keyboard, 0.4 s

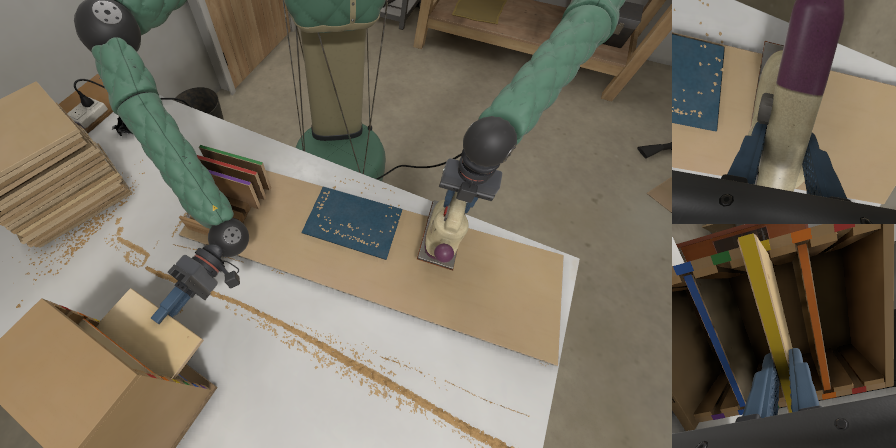R -368 676 175, -52 0 -86, -1 -100 0, 11. L 261 679 433, 0 100 0, 94 0 -35, 34. Base. Camera 1669, -3 87 49, 100 3 0

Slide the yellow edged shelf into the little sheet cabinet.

R> a27 f1 s45 x11 L> x10
